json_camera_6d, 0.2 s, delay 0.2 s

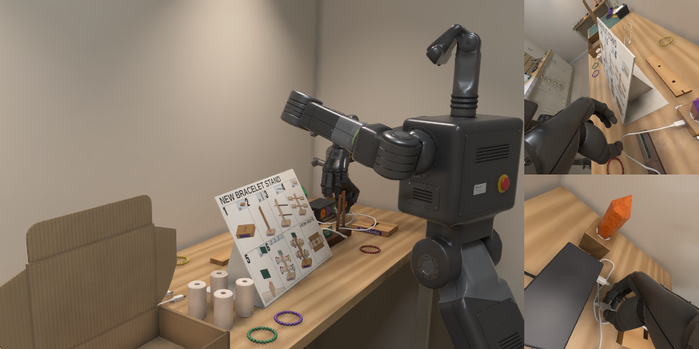R 299 137 1975, -12 99 2, 67 7 74, 5, tips 14 35 124, 25 55 126, 6 56 125, -10 43 56, -22 42 51. L 219 54 1681, 2 95 30, 41 -28 87, 32, tips 15 -24 124, 23 -70 125, 6 -70 125, -10 -40 66, -22 -39 59. Base. Camera 604, 1 -98 -22
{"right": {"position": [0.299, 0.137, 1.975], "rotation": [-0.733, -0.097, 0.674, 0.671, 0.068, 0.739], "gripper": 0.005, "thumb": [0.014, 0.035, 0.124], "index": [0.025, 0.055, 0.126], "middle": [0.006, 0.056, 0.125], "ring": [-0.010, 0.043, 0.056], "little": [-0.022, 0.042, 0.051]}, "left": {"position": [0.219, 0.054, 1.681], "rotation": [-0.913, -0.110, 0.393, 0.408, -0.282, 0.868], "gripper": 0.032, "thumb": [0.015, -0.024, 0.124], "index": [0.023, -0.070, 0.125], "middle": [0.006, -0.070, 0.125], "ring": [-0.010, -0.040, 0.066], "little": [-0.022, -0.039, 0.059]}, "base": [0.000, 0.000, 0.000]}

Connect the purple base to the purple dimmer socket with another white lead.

{"right": {"position": [0.285, 0.136, 1.985], "rotation": [-0.684, -0.118, 0.720, 0.716, 0.079, 0.693], "gripper": 0.000, "thumb": [0.017, 0.058, 0.116], "index": [0.021, 0.044, 0.121], "middle": [0.005, 0.045, 0.120], "ring": [-0.011, 0.043, 0.056], "little": [-0.022, 0.042, 0.051]}, "left": {"position": [0.219, 0.054, 1.681], "rotation": [-0.913, -0.111, 0.393, 0.408, -0.282, 0.868], "gripper": 0.031, "thumb": [0.015, -0.023, 0.125], "index": [0.024, -0.070, 0.125], "middle": [0.006, -0.070, 0.125], "ring": [-0.010, -0.040, 0.066], "little": [-0.021, -0.040, 0.059]}, "base": [0.000, 0.000, 0.000]}
